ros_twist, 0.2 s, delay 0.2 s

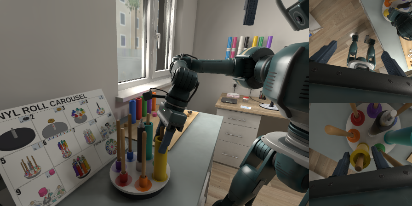R 532 -71 162, 30 -2 -95, -9 -100 0, 52. L 401 115 503, 0 0 -100, 0 -100 0, 110. Base. Camera 699 343 426, -31 -91 -29, -95 32 4

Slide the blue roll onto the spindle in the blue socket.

right_twist: {linear: {x: 0.000, y: 0.000, z: 0.053}, angular: {x: 0.00, y: 0.00, z: 0.00}}
right_gripper: {position: 0.052}
left_twist: {linear: {x: 0.000, y: 0.000, z: 0.000}, angular: {x: 0.00, y: 0.00, z: 0.00}}
left_gripper: {position: 0.110}
cmd_vel: {linear: {x: 0.000, y: 0.000}, angular: {z: 0.00}}
